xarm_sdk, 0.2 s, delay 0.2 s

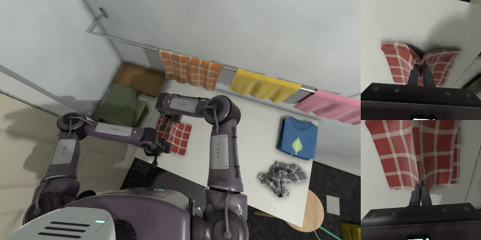R 491 -23 71, 0 0 -100, 27 96 0, 4. L 351 16 73, 27 -8 -96, 26 96 0, 11. Base. Camera 192 -157 988, 32 10 -94, 4 -100 -9
right.set_servo_cartesian([490.8, -23.4, 71.2, 179.9, -0.1, 164.4])
right.set_gripper_position(28)
left.set_servo_cartesian([351.2, 16.4, 72.5, -179.7, 16.2, 164.9])
left.set_gripper_position(83)
base.move(0.0, 0.0, 0.0)

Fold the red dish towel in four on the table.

right.set_servo_cartesian([491.0, -25.4, 105.6, 179.9, -0.1, 161.7])
right.set_gripper_position(0)
left.set_servo_cartesian([350.9, 15.0, 107.0, -179.9, 15.7, 161.9])
left.set_gripper_position(45)
base.move(-0.1, 0.0, 0.0)
